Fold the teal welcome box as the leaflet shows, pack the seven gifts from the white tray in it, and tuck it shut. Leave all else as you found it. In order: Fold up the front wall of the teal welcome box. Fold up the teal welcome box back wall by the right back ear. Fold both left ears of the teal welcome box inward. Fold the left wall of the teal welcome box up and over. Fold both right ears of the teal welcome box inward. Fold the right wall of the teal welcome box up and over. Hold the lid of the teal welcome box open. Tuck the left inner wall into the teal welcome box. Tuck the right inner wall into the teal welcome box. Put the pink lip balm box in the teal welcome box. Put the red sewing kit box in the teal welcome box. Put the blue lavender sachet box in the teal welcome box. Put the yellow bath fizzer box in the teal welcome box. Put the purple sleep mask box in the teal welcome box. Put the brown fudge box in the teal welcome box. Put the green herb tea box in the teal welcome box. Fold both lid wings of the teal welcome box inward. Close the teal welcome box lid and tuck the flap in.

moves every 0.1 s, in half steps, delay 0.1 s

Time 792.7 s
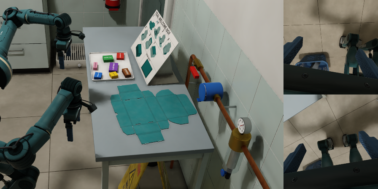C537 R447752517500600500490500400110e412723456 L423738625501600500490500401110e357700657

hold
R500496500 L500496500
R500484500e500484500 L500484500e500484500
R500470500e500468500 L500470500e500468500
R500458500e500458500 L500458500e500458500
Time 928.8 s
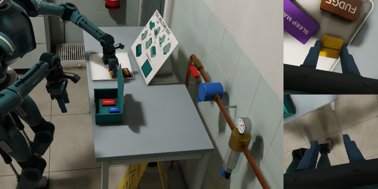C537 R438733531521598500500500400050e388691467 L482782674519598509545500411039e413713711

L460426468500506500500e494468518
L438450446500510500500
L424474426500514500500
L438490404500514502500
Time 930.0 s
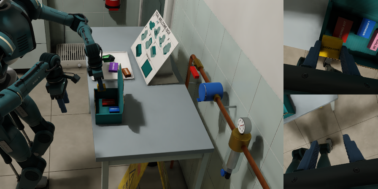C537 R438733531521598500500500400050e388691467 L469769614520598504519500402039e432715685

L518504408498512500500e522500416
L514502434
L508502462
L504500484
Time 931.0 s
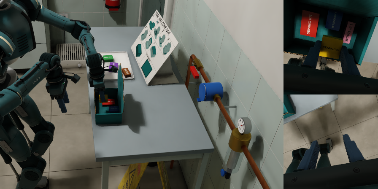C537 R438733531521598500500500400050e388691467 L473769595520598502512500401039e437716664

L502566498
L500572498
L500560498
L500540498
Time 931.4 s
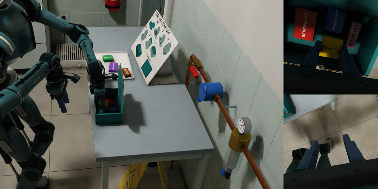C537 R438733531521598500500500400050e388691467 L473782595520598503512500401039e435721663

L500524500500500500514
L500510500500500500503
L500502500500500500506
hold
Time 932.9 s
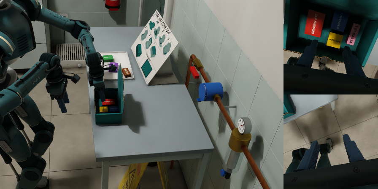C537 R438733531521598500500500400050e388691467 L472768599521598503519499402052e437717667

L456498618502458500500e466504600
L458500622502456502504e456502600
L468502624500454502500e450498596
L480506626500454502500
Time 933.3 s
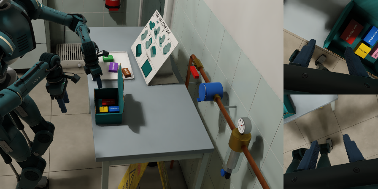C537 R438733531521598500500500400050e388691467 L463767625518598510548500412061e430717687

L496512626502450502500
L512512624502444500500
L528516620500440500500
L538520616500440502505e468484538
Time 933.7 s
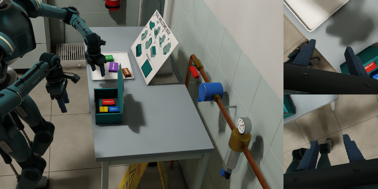C537 R438733531521598500500500400050e388691467 L463769652513598516578500438061e418716705

L548520612502442502500e482484524
L554520608502444500500
L552520596500444498497
L544516582502448498500
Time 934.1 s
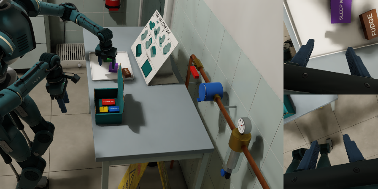C537 R438733531521598500500500400050e388691467 L474773676504598520597500478066e413713711

L532512556502468500500
L520508532
L510502514
L504500504
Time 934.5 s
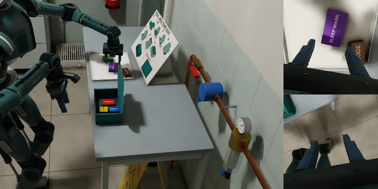C537 R438733531521598500500500400050e388691467 L480776687500598521600501498063e414713710

hold
hold
L502518520
L502538538
L502546538
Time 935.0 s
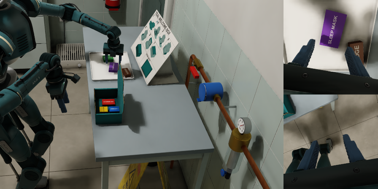C537 R438733531521598500500500400050e388691467 L480777689500598521600500497063e414713710

L502544526
L502540512
L500534504500498500500
L500520500
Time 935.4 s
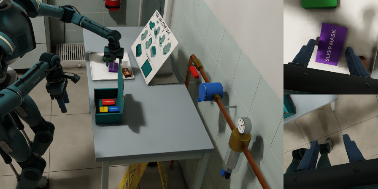C537 R438733531521598500500500400050e388691467 L481787695500598521600500497063e412716710

hold
hold
L500500500500500498486
L500500500
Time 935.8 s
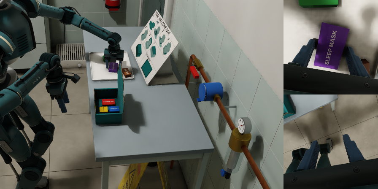C537 R438733531521598500500500400050e388691467 L481789695500598521600500498063e413717709

hold
hold
L500500500500500500494
hold
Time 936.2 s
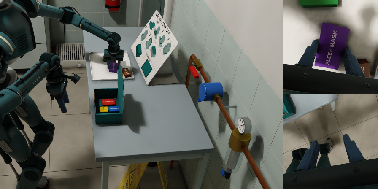C537 R438733531521598500500500400050e388691467 L481789695501598521600500498050e412717709

hold
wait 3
L500498502
hold
hold
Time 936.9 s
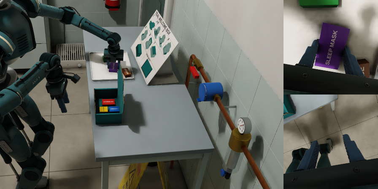C537 R438733531521598500500500400050e388691467 L481789695501598521600500498048e412717709

hold
L500460500e502478512
L500420496500502500500
L492412478500512502500
L484430454500526502500
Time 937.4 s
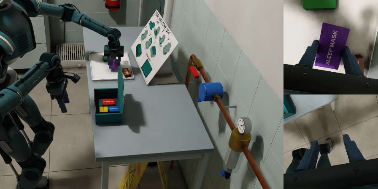C537 R438733531521598500500500400050e388691467 L481780695501598521600499497048e412713712

L474456422500542500500
L466476398500554500500
L460488386500560502500
L462490382498562502500e522506480
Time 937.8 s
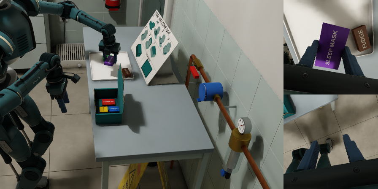C537 R438733531521598500500500400050e388691467 L475770679507598520595500468048e412711713

L470492380498564500500e532506470
L480494376500564500500e540512456
L494498374500562500500e548516442
L506502376498560500500e552514430
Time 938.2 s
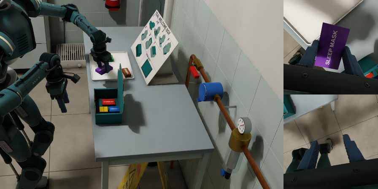C537 R438733531521598500500500400050e388691467 L469768653515598515569500428048e418713706

L520506378498556502500e552510422
L530506382500552500500e550506416
L536510394500548498500e542504420
L536510412498542498500e532500432
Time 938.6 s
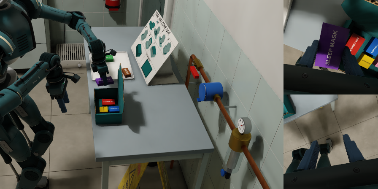C537 R438733531522598500500500400050e388691467 L472769626519598507533501406048e429716689

L528508438498526500500
L518504464
L508502484
hold
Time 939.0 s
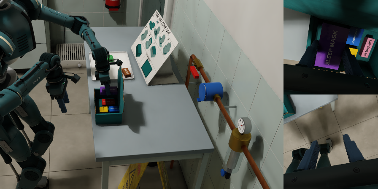C537 R438733531521598500500500400050e388691467 L478771612520598503513500401048e435716677

L500500500500500500500
L500500502
L500504502
L500526502
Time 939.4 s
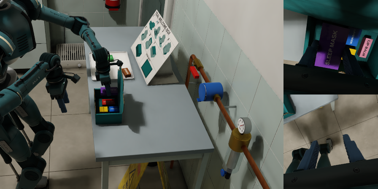C537 R438733531521598500500500400050e388691467 L479771611520598503513500401048e435716677

L500548502500502500500
L500556502
L500552502
L500540500
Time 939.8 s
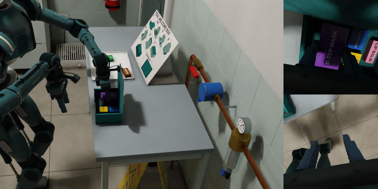C537 R438733531521598500500500400050e388691467 L479781612520598503512500401048e433719676

L500526500500500500514
L500514500500500500504
L500506500500500500507
hold
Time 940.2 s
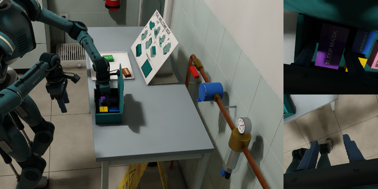C537 R438733531521598500500500400050e388691467 L479786612520598503512500401053e432722675

hold
hold
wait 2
L500462500e510478510
L500424502500500500503
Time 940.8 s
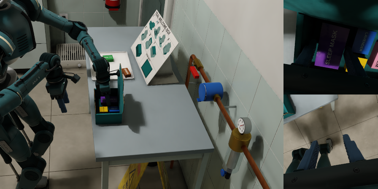C537 R438733531521598500500500400050e388691467 L479785612520598503512501401057e432722675

L492412512500504498500
L480424526500510500490
L464452554500520500500
L454482580500530500492
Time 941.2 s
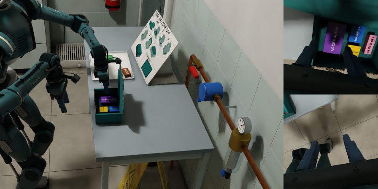C537 R438733531521598500500500400050e388691467 L476768615521598501506500400051e434715681

L470502596500538502500
L498508598500542502500
L522510596500548502500
L534510594500556500500e462468558
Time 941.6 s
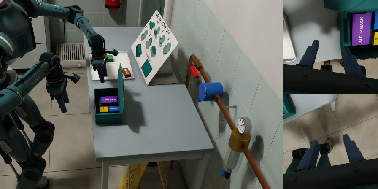C537 R438733531521598500500500400050e388691467 L472768636520598495477500403047e424711701

L544510596500558500500
L550512598500556500500
L552512598500554500500
L554512598500554500500
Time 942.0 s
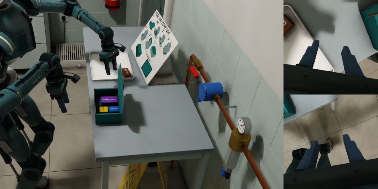C537 R438733531521598500500500400050e388691467 L481770657516598487440499420047e417706711

L554512598500552498500
L552512594500552498500
L546512586502554500500
L540510574502550498500
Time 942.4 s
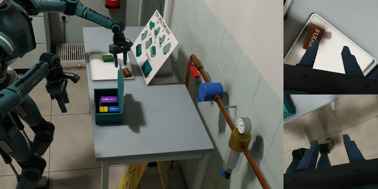C537 R438733531521598500500500400050e388691467 L493772678510598481414499449047e417705712

L528506552502530498500
L516504532
L508502516500502500500
hold
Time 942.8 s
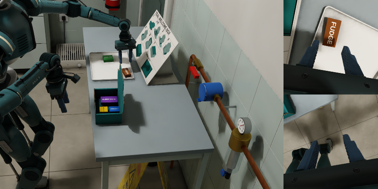C537 R438733531521598500500500400050e388691467 L498774688507598480406500466047e421705708

hold
hold
hold
L502524488502498500503
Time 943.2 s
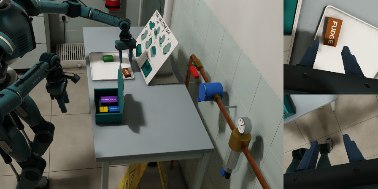C537 R438733531521598500500500400050e388691467 L498774688507598480406500466047e421706707

L502548478
L500556478500498500496
L500548486e508516484
L500542494
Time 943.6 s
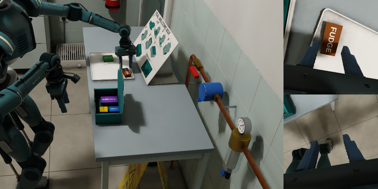C537 R438733531521598500500500400050e388691467 L498783684507598481406500465046e422709704

L502534498500500500488
L500520500
L502506500
hold
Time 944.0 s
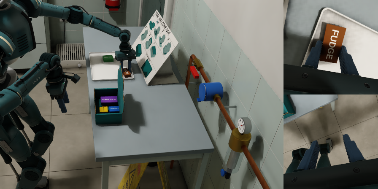C537 R438733531521598500500500400050e388691467 L499789684507598480406500465035e424712701

hold
L500502500500500500494
hold
hold
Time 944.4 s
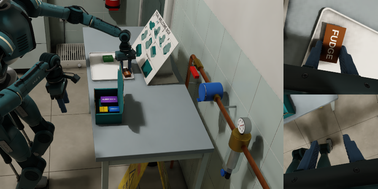C537 R438733531521598500500500400050e388691467 L499789684507598480406500465034e424712701

hold
L500462500
L498422498500498500500
L486410482500490500500
L466428460500478500500
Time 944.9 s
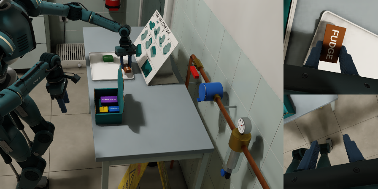C537 R438733531521598500500500400050e388691467 L498778683508598481407500463034e422708705

L446454436500466500500e464476544
L430478418500456502500
L422488408500450502500
L424488404498448500500
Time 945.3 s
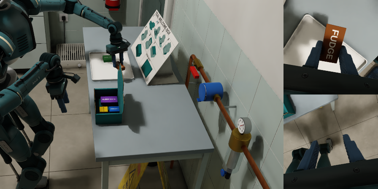C537 R438733531521598500500500400050e388691467 L486770668513598484421501439034e416703713

L432490400498448500500
L442494396500446502500
L458496388500446502500
L472500382498448500500e556526432
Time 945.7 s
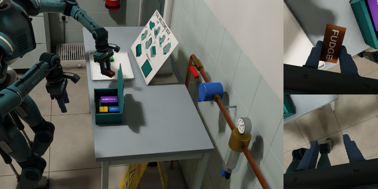C537 R438733531521598500500500400050e388691467 L472768646518598490450501413034e416706712

L490502380498452500500
L506504382500456500500
L520508382500458500500
L528510384498460500500
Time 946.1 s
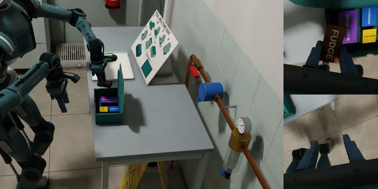C537 R438733531521598500500500400050e388691467 L471769620520598497483500401034e429712694

L530508396498462500500
L528508412500464498500e526504398
L520504438500478498500
L512502462
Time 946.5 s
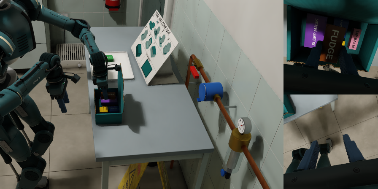C537 R438733531521598500500500400050e388691467 L477771599520598503510500401034e437716669

L506502484
hold
L502500500500500500500
hold
hold
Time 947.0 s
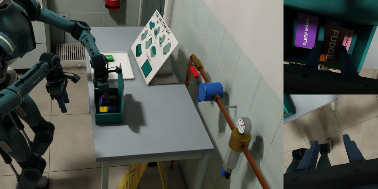C537 R438733531521598500500500400050e388691467 L478771596521598502512500401034e437716663

L500522500
L500546500
L498552500
L500546500
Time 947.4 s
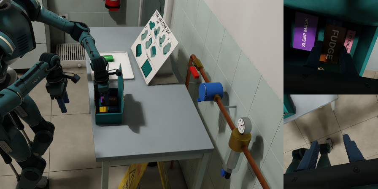C537 R438733531521598500500500400050e388691467 L478776596521598503512500401034e437718663

L500536500
L500524500500498500514
L500512500500498500503
L498504500500500500505
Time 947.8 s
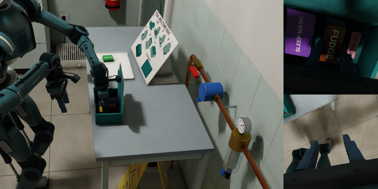C537 R438733531521598500500500400050e388691467 L478784596521598503512500401037e435721661

hold
L500500500
hold
hold
L500500500
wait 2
L500458500
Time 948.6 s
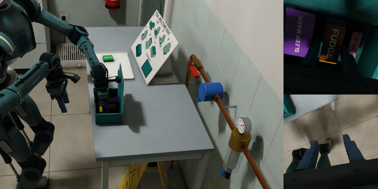C537 R438733531521598500500500400050e388691467 L478784596521598503512500401042e435722661

L500418506500500500505e518464518
L496416534
L490440568500498500508
L484466598
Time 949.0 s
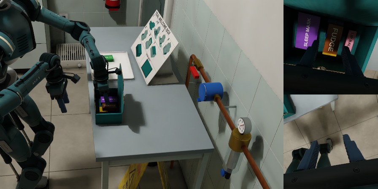C537 R438733531521598500500500400050e388691467 L478771598521598503512500401047e437716666

L482486618500498502507
L480500626500496502500e458488612
L482506628e450484608
L484508628502496500500e440484602
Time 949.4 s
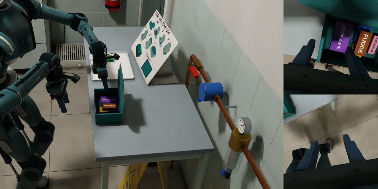C537 R438733531521598500500500400050e388691467 L474767622521598502514499401062e431714689

L484508626e434482594
L484510624500496502500e430476586
L484514626500494502500e426474578
L486514626e426470568
